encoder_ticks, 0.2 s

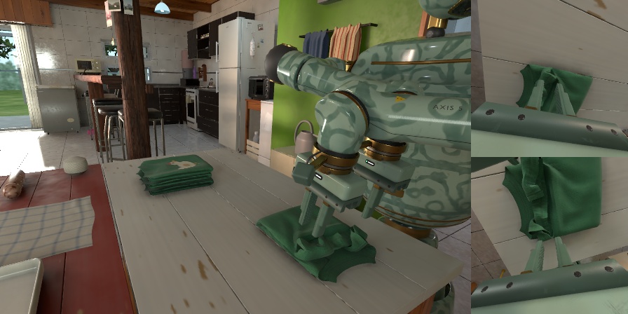R joints 108 -2 -105 97 128 -100 133, 387 43 88, -1 -17 -99, -8 -98 17, 23. L joints 91 21 -85 88 116 -97 -88, 522 31 88, -2 -20 -98, -6 -98 20, 23. Torso joints 263. Base. Camera 878 295 338, -55 -79 -29, -82 57 2
3276,2021,848,3151,3506,908,3558,23,3084,2285,1077,3049,3365,947,1049,23,263,0,0,2048

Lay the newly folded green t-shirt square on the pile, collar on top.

3259,2102,870,3231,3440,956,3546,16,3119,2218,1036,3013,3382,899,1109,16,263,0,0,2048
